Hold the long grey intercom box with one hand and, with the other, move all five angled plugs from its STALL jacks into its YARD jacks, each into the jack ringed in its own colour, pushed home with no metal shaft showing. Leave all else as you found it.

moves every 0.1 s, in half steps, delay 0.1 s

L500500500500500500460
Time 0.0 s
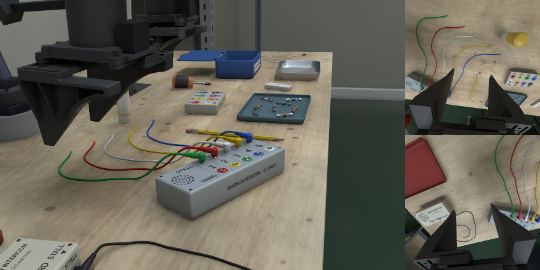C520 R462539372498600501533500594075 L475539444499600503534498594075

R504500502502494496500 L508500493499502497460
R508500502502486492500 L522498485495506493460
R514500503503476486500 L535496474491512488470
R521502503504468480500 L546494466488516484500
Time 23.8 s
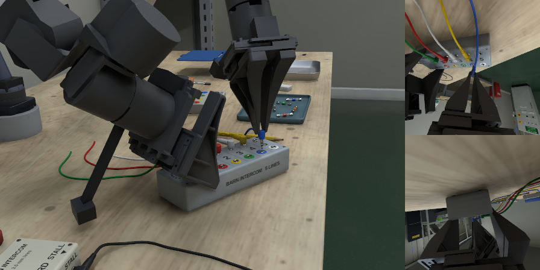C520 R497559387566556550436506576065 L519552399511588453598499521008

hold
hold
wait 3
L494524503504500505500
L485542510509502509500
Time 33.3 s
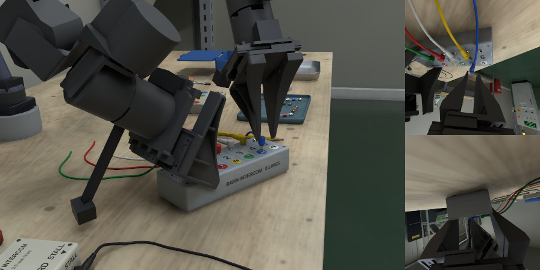C520 R497559387566556550436506576065 L520553397512585449598499521018

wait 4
L491506504503500504500
L489508508504500505500
L487508507504502505500
hold
hold
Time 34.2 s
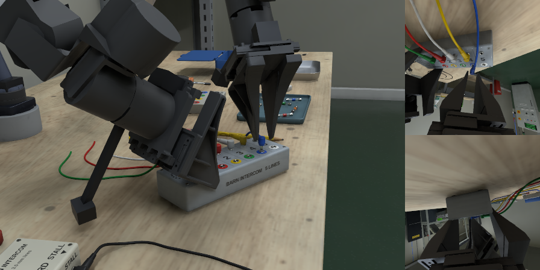C520 R497559387566556550436506576065 L519553397511586450598500521018

hold
hold
R423590494496508545500 L495504502501500503482
R399614492493510558500
R375634491491510570500
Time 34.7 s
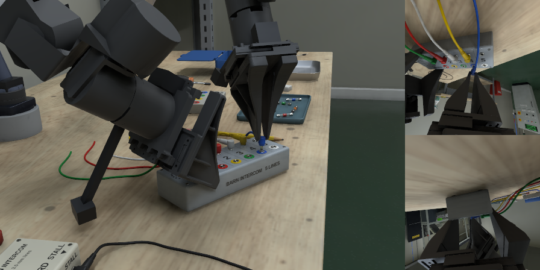C520 R496560388565556551436506576065 L519553398511586450598500521008

R354650491491512579500
R353652490490512581500
R353652490
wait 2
L488534514511500506507
L482564529519500511500
L476594544526498514500
L466618557535498519500
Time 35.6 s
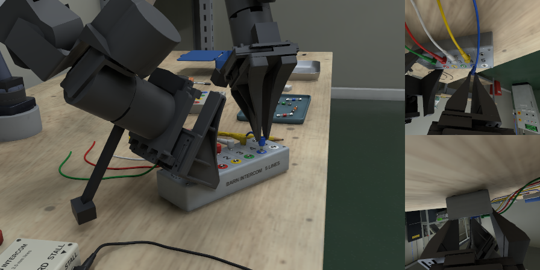C520 R496560388565557551436505576065 L519554398511586450598500521008

L461634570542498523500
L456648581549500527500
L449658588553500529500
L445668595558500532500
L441674602561498534500
L441680611563498535500
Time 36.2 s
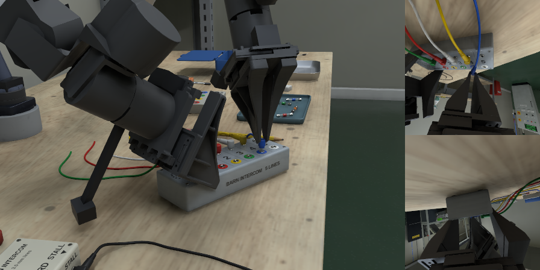C520 R496560388565557551436505576065 L519555398511587451598500521008

L440684618567498537500
L432684623568498538500
L430688628570498539500
L430690628
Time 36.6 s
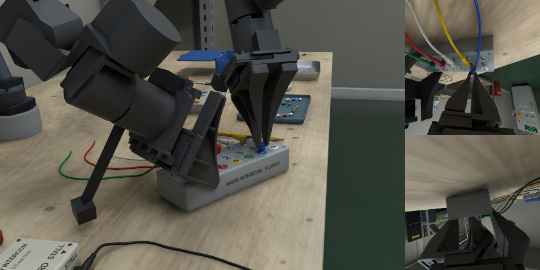C520 R496560388565557551436505576065 L519557399511587452598500522008

L438670612563500535500
L450648591553500529500
L462624573544498524500
L470602554533500518500
L481580542525498514500
L484556525518500510500
L492534510509500505500
L500514500502500501500
L502512496500500500500
hold
L501512498
hold
L499512497500500500510
hold
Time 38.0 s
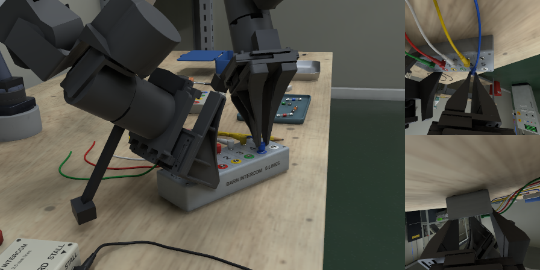C520 R496560388565557551436505576065 L519556397511586450598500521008

L501512498
hold
L497504496
L497488496498496499500
L496474498496488498500
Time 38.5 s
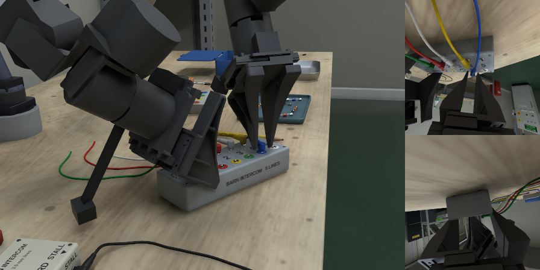C520 R496560388565557551436505576065 L519557397511586450598500522018

L494466499496478498500
L489464499496472495500
L483470502496466495500
L476478507497462496500
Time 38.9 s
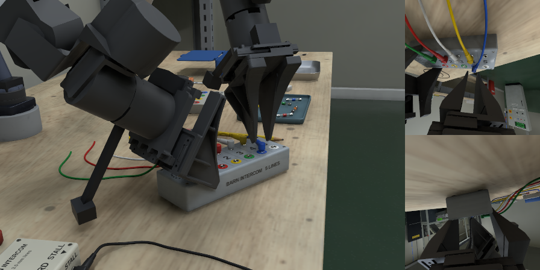C520 R496560388565557551436505576065 L518553397517585450595500532018

L470488513499458497500
L467492514499458497500
L466496516501458498500
L469498515501460498500
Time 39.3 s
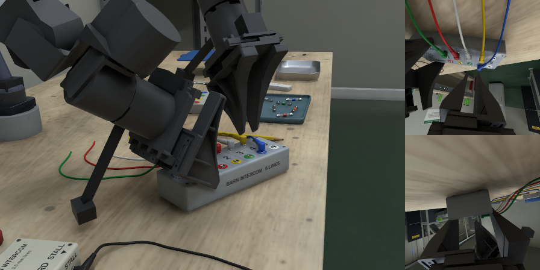C520 R496560388565557551436505576065 L514551399529584455585498553018

L473510515504462497500
L477524517505466498500
R354648488 L485528510504474500500
L494524503503482499500
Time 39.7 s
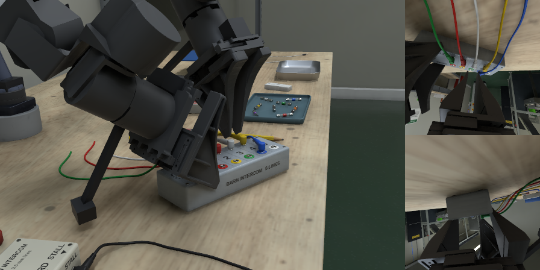C520 R496560388565557551436505576065 L509553401539585464571497570018

L499524502502490501500
R354648488 L498530504504496502500
L496530503
R354646488 L499526502504498500500
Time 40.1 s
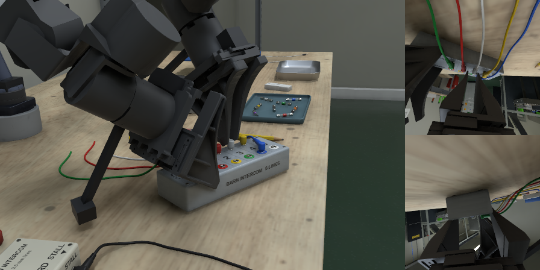C520 R496560388565557551436505576065 L509556401542585467566497575018

hold
L502516501
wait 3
L502512505
L503508506504498500500
L501508507
hold
hold
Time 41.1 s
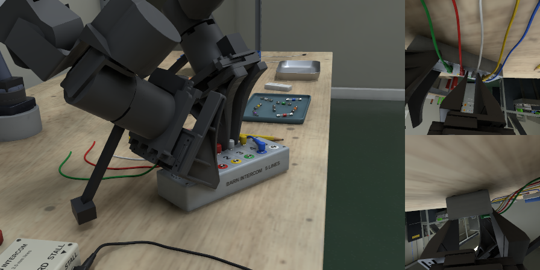C520 R496560388565557551436505576065 L509557402542585469565496576018

L500508504504500500500
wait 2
L503500506504498497500
L503494506
L505494507
L501496503501500498500
hold
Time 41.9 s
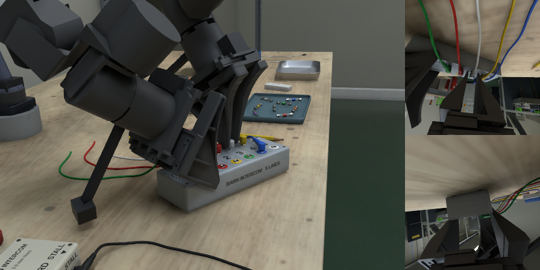C520 R496560388565557551436505576065 L509556403543585470564494576018

hold
hold
L502496501500500500482
hold
hold
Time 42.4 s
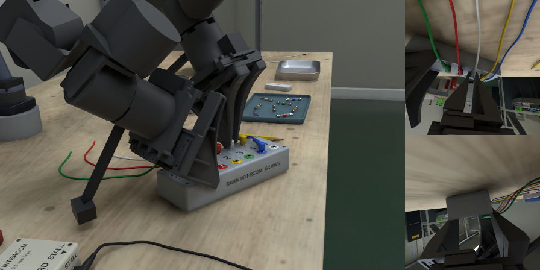C520 R496560388565557551436505576065 L509557403543585470564495576008

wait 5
L516462479486500492500
L529430459474498486500
L535404449465498481500
L540380440458498477500
L544360433451496473500
L548342426447496471500
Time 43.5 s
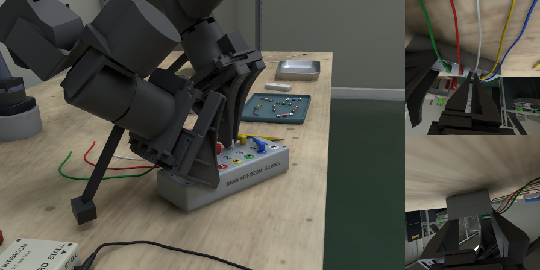C520 R496560388565557551436505576065 L510556402543585469564495576008

L550336422445496467500
L549348424
R354646488489512578500 L538402448463496480500
L514482483491498495500
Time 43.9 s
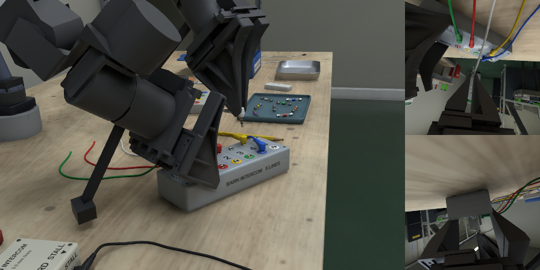C520 R496560388565557551436505576065 L513541396551574456563502577008

L503516499504500502500
L504518502
L502512501
hold
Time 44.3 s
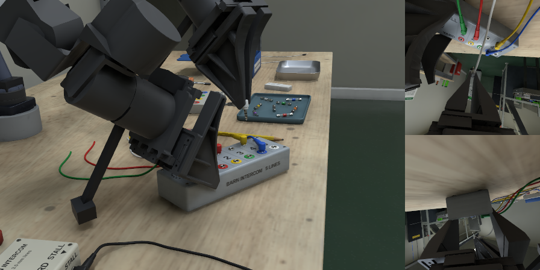C520 R496560388565557550436505576065 L514541395551574456564502577008

R356644487 L504514502504500502500
R370632488490512572500 L512532507509510505500
R388620488490510563500 L518548512514522508500
R403606490492510555500 L528546520516530509500
R419592490495508547500 L534534526516534509500
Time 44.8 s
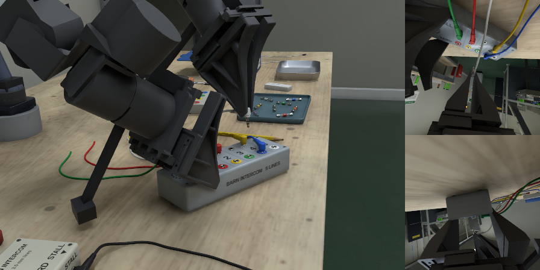C520 R496560388565557550436505576065 L515545396547576456567500574008

R431578492497508539500 L536520526514536508500
R442566493498506533500 L537512525512536507500
R444564494 L531512522512534507500
R443564496498506533500 L523516520511530506500
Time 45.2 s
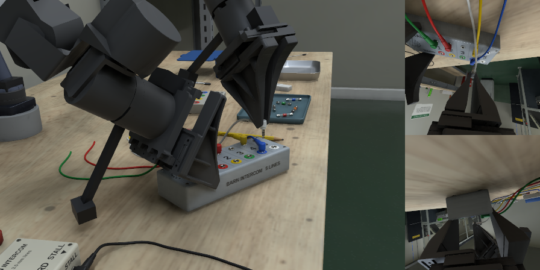C520 R497559387566556550436506577065 L521550400535582455581498559008

L516522513509522505500
L508524507
L506518501504504502500
hold
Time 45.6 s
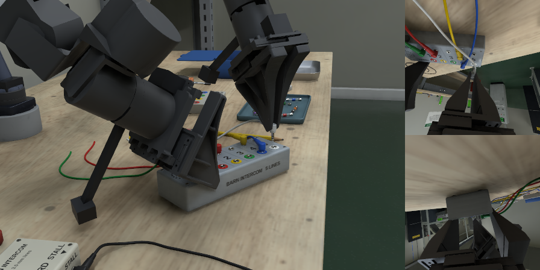C520 R497559387566556550436506577065 L523553403526586455589497546008

hold
hold
hold
L500518504504500502500
L496530507505500503500
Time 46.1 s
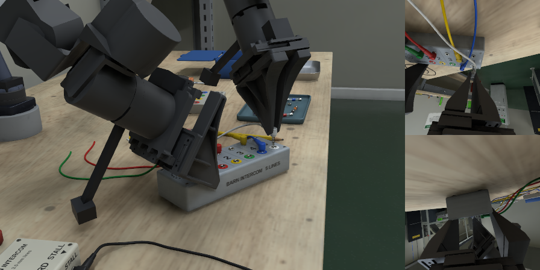C520 R497559387566556550436506577065 L523553403526586456589497546008

L499530506
L501530507
L501526507
L497528505
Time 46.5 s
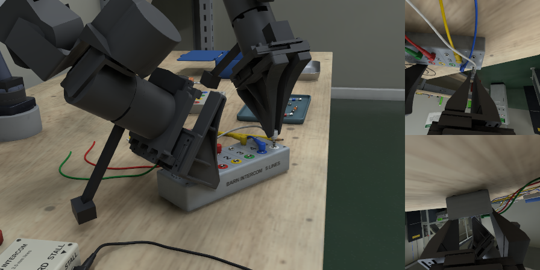C520 R497559387566556550436506577065 L523554402526586455589497546008

L494538519511500509500
L485550531517500511500
L483550532518500512500
L483550532
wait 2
L472586546527500517507
L462616561536500522500
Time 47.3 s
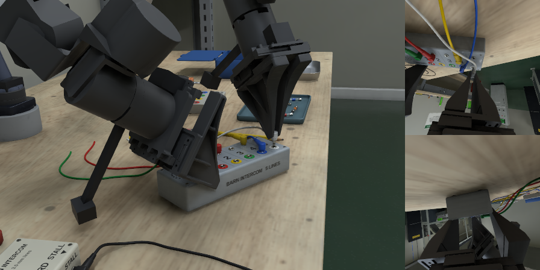C520 R497559387566556550436506577065 L524555402525586456589498546008

L456632576542500528500
L451640589547498531500
L441650595552500533500
L436658604556500535500
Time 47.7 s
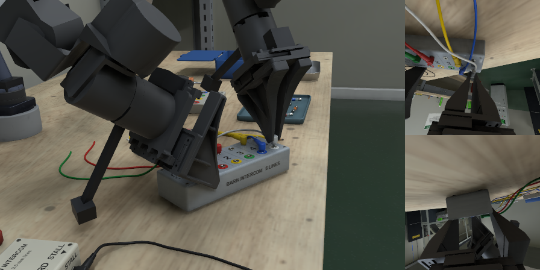C520 R497559387566556550436506577065 L523557403525586457589498546008

L435658610559500537500
L429664616563500539500
L426672621565498543500
L422678628567498544500
L418682633571500546500
L419684634
L430666619563500539500
L441642600552500533500
L452618579542500528500
L464596562532500520500
L474572547525500516500
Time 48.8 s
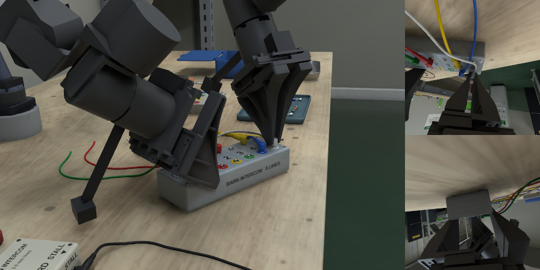C520 R497559387566556550436506577065 L523558403524587457589498546008

L486550533518500510500
L493528517509500505500
L502508505502500501500
L501504503500500500500
L501504503
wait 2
L503504504503500499510
hold
